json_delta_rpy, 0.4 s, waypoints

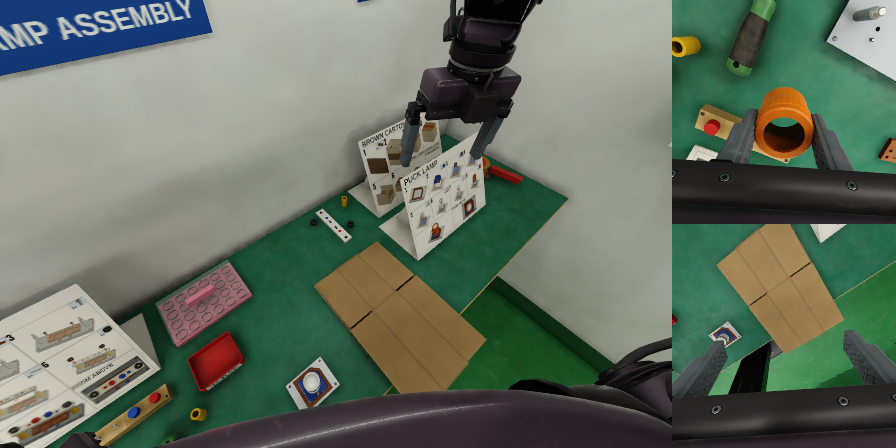R 446 -234 528, 0 0 -100, 0 -100 0, 110. L 143 421 127, 0 0 -100, -78 63 0, 48. Base. Camera 129 -11 780, 62 -10 -78, -16 -99 0

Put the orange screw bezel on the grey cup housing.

{"right": {"position": {"x": -0.5, "y": -0.1, "z": 0.1}}, "left": {"position": {"x": 18.8, "y": -46.2, "z": -0.2}, "rotation": {"roll": 0.0, "pitch": 0.1, "yaw": 31.9}, "grip": 0.37}, "base": {"forward": 0.0, "left": -0.3, "turn_left": 0.0}}
